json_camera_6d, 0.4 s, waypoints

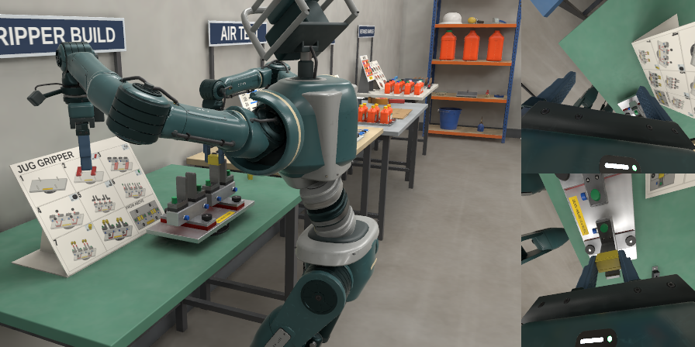R -140 -45 1566, 0 96 27, -91 -11 40, 36. L -373 -34 1094, 0 96 27, -34 -26 90, 110. Base. Camera 578, 0 -96 -27
{"right": {"position": [-0.140, -0.045, 1.566], "rotation": [-0.415, 0.242, -0.877, -0.910, -0.108, 0.401], "gripper": 0.036}, "left": {"position": [-0.373, -0.034, 1.094], "rotation": [-0.941, 0.093, -0.327, -0.340, -0.257, 0.905], "gripper": 0.110}, "base": [0.000, 0.000, 0.000]}

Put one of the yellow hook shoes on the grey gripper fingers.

{"right": {"position": [-0.140, -0.033, 1.569], "rotation": [-0.415, 0.243, -0.877, -0.910, -0.107, 0.400], "gripper": 0.000}, "left": {"position": [-0.373, -0.034, 1.094], "rotation": [-0.940, 0.093, -0.327, -0.340, -0.257, 0.905], "gripper": 0.110}, "base": [0.000, 0.000, 0.000]}
